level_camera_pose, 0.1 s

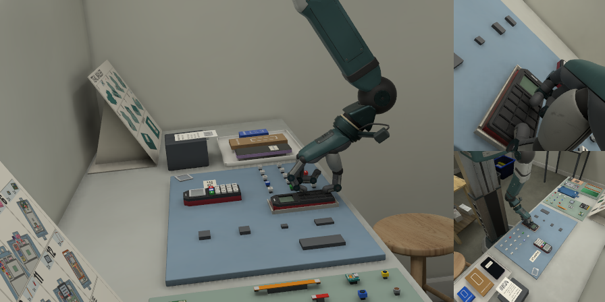R 141 420 1141, -13 99 -1, -99 -13 -3, 17, tips 18 25 106, 17 70 108, 6 43 74. Camera 1249, -2 26 96, 100 9 0
R535605535487599499401487497017t500500500i500500500m500500500

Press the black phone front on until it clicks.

R535605535487599499401487497018t495499501m500500499
